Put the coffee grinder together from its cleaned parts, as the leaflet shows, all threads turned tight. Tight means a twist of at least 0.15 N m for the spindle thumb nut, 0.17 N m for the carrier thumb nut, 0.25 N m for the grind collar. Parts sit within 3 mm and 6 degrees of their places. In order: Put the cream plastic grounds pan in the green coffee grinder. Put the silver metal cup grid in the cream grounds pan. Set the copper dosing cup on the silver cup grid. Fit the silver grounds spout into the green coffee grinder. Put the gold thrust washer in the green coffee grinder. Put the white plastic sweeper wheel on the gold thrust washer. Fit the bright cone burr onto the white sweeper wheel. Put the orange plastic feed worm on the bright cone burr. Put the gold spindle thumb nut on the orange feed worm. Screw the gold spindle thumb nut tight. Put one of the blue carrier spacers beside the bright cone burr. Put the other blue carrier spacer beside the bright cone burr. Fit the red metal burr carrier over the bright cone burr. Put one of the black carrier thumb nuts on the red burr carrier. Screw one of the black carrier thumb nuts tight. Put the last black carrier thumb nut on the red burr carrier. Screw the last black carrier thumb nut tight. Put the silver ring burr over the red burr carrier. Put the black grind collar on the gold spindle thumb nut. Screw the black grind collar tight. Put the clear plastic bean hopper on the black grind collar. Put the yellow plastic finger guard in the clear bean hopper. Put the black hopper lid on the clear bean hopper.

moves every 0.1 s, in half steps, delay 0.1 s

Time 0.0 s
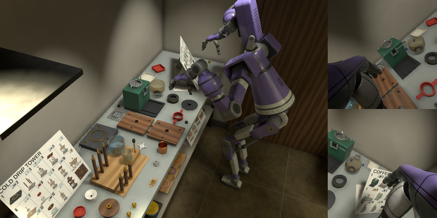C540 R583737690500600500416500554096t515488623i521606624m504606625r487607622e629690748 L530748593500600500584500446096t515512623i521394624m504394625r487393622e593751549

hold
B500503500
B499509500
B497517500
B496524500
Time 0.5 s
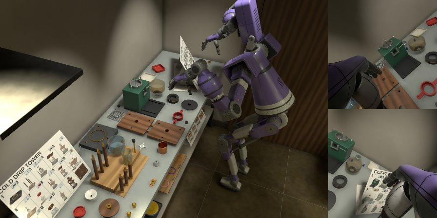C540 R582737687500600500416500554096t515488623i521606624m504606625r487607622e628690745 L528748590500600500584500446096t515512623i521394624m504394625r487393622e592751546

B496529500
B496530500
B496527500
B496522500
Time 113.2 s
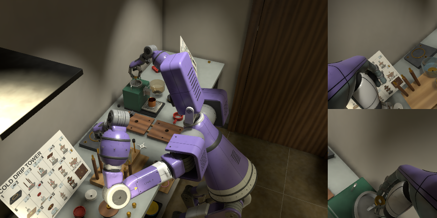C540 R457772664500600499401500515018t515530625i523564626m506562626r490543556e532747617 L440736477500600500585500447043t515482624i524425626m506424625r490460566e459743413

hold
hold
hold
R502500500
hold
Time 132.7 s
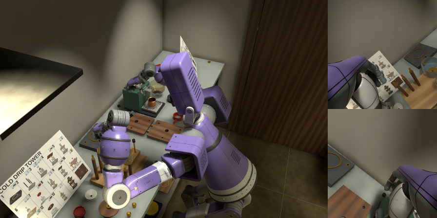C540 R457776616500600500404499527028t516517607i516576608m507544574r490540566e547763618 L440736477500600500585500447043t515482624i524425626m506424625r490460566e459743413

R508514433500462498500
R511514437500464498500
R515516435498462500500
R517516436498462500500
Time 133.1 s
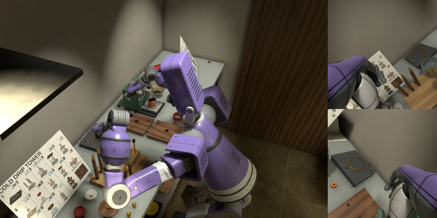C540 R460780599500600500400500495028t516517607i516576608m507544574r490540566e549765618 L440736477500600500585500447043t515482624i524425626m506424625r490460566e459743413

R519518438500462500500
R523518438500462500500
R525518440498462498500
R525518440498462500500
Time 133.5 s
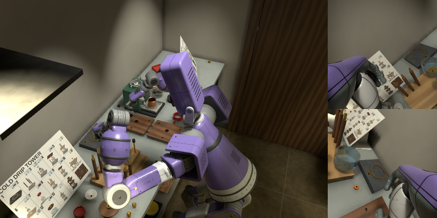C540 R465784586500600500406500466028t516517607i516576608m507544574r490540566e550767617 L440736477500600500585500447043t515482624i524425626m506424625r490460566e459743413

R527520440498464500500
R529522439500462500500
R529522439500462498500
R527520440498462498500
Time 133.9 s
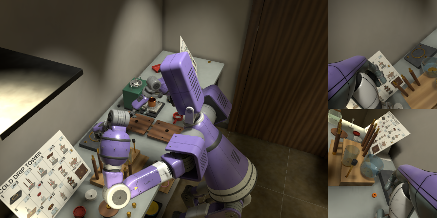C540 R470788574500600501417500444028t516517607i516576608m507544574r490540566e550771616 L440736477500600500585500447043t515482624i524425626m506424625r490460566e459743413

R527520442498464500500
R529520439500462500500e492510495
R529520439500462500500
R527520440500462500500
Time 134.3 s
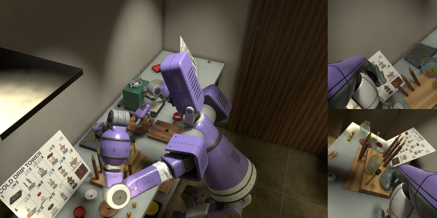C540 R476792561500600500436500423028t516517607i516576608m507544574r490540566e548773614 L440736477500600500585500447043t515482624i524425626m506424625r490460566e459743413

R527520442500462498500
R529520439500462498500
R529520441498464500500
R529520439498462500500
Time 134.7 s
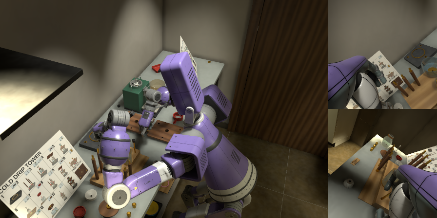C540 R483797548500600500460500408028t516517607i516576608m507544574r490540566e543778611 L440736477500600500585500447043t515482624i524425626m506424625r490460566e459743413

R527520440500462500500
R527520440500462500500
R527522440500464500500
R529530439500462500500
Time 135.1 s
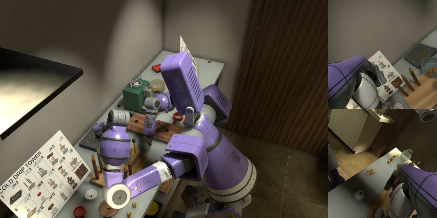C540 R489801535500600500488500401028t516517607i516576608m507544574r490540566e536783605 L440736477500600500585500447043t515482624i524425626m506424625r490460566e459743413

R527542444500464500500
R519564460500476498500
R510580479500488500500
R505574492498494500500
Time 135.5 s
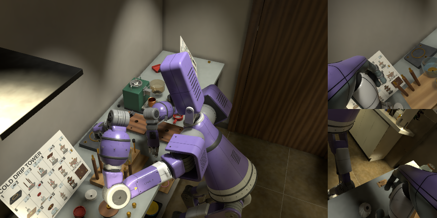C540 R493813524500600500510500401028t516517607i516576608m507544574r490540566e535789599 L440736477500600500585500447043t515482624i524425626m506424625r490460566e459743413

R500550498
R500526500
hold
hold
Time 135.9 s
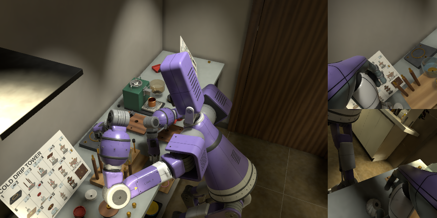C540 R494822524500600500512500401028t516517607i516576608m507544574r490540566e538792598 L440736477500600500585500447043t515482624i524425626m506424625r490460566e459743413

R500500500
R500504500
R498520502
R496536504
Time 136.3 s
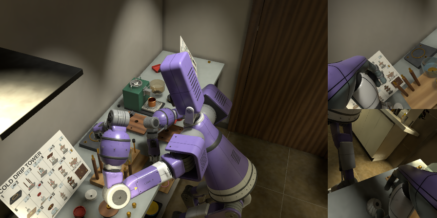C540 R494825524500600499512499401028t516517607i516576608m507544574r490540566e538792598 L440736477500600500585500447043t515482624i524425626m506424625r490460566e459743413

R496540502
R498534500
R500528500
R500522500
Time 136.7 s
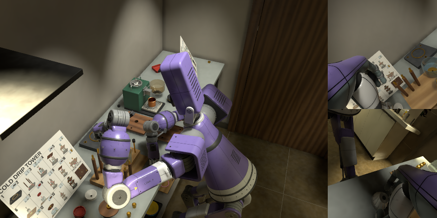C540 R493831524500600499512499401028t516517607i516576608m507544574r490540566e540794597 L440736477500600500585500447043t515482624i524425626m506424625r490460566e459743413

R500514500
hold
Rm499500503
Rt500503500i500497500
Rt501505500i501495500m500500503
Ri501495500
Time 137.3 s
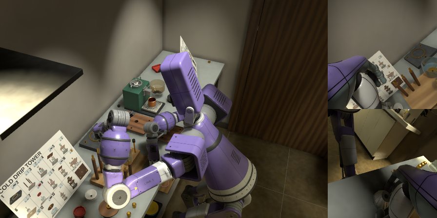C540 R493833524500600499512499401026t516519607i516575608m506543572r490540566e541795596 L440736477500600500585500447043t515482624i524425626m506424625r490460566e459743413

Rt501503500i501495500m500500502
Rt500501500i500495500
Rt500497500i500497500
Rt500501499i500497498m500500501r500500499
Rt500502499i501497498m500500499r500500498
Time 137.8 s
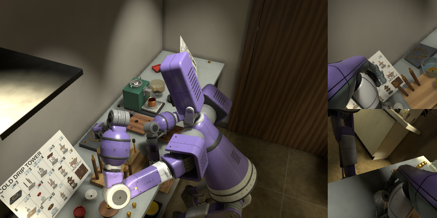C540 R493833524500600499512499401020t516521606i517569607m506543571r490540565e541795596 L440736477500600500585500447043t515482624i524425626m506424625r490460566e459743413

Rt500505499i501495498r500500497
Rt500503499m500500499r500500497
Rm500500499
Rr500501498
Ri500494499m500500499
Rt500503499m500500498r500501498
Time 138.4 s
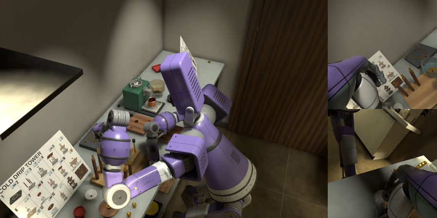C540 R493833524500600499512499401019t516522606i517570608m506544569r490542561e541795596 L440736477500600500585500447043t515482624i524425626m506424625r490460566e459743413

Rt500504499i501493498
hold
Rt500505498i501491497m500500498r500500498
hold
R502496502t501507498i502490497m500501498
R502484502m500501498r500501498
R500472500m500501498
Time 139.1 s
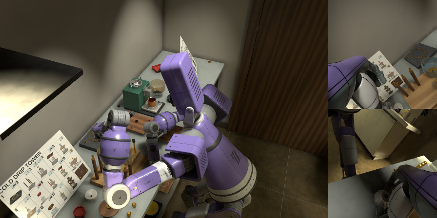C540 R493831524500600500512500401019t517522607i517569608m506545566r490542558e541794597 L440736477500600500585500447043t515482624i524425626m506424625r490460566e459743413

R498462500t500504498i501494497m500500497r500501498
R500440500t499503498i500495498
R498416502500502500500t499504498i501494497
R496408518500508500500t499505498i501493497
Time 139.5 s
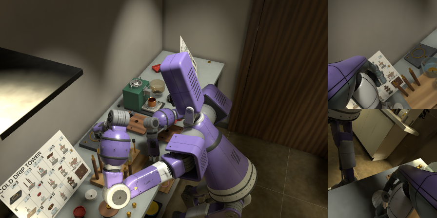C540 R493818525499600500511500401019t517523607i517569608m506545563r490543556e537791599 L440736477500600500585500447043t515482624i524425626m506424625r490460566e459743413

R489414539500514498500t499506498i501491497
R483434564500524498500t499507497i501490496
R477450584500532500500t500508497i502490496
R476462592500536500500t500509496i502489495
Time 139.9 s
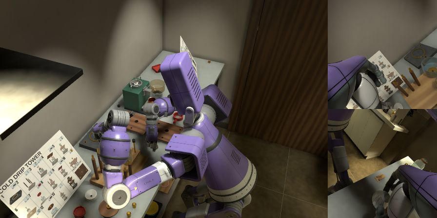C540 R490803538500600500494500400019t517523607i517569608m506545563r490543556e540782607 L440736477500600500585500447043t515482624i524425626m506424625r490460566e459743413

R476464592500536498500r499500499
R476466592500536498500
R476466592502536500500
R476466592502536500500
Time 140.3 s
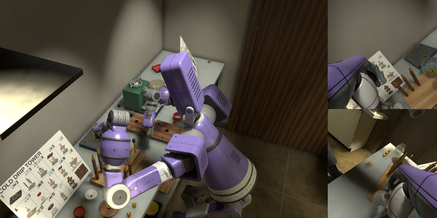C540 R484796558500600500467500406019t517523607i517569608m506545563r489543556e550774614 L440736477500600501585500447043t515482624i524425626m506424625r490460566e459743413

R476466592500536500500
R476466592500536500500
R474466594502536500500
R474466593502536500500
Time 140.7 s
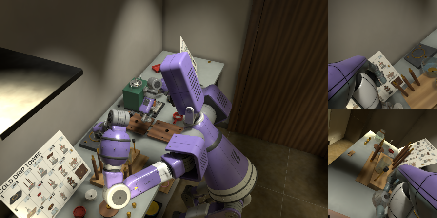C540 R479788578500600499443500418019t517523607i517569608m506545563r489543556e556767618 L440736477500600500585500447043t515482624i524425626m506424625r490460566e459743413

R474466594502536500500
R476472594500536500500
R476474594500536502500
R474476598502536502500
